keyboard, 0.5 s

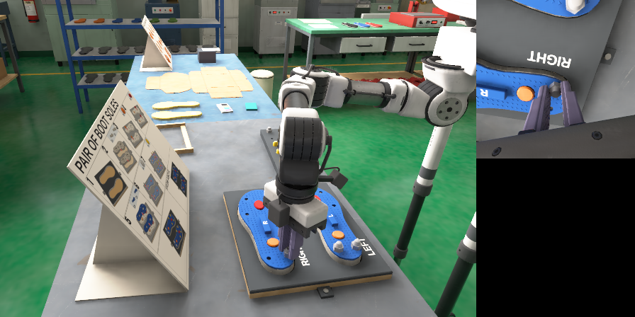R 102 456 494, 0 100 0, 57 0 -82, 16. Base. Camera 510, 1 48 88, 100 -2 0

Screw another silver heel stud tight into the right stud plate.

> e62 x16
